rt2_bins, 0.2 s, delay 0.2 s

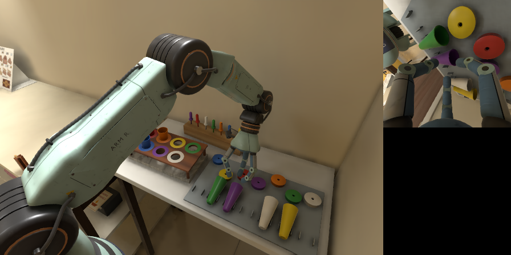R 461 -118 77, -50 -9 -86, 58 -77 -25, 40, tips 0 -27 147, 24 14 147, -25 14 146. Base. Camera 11 -340 644, 59 55 -60, 65 -76 -5

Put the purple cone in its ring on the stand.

0 117 126 124 128 128 128 208 128 130 128 126 127 128 129 128 128 128 128 128
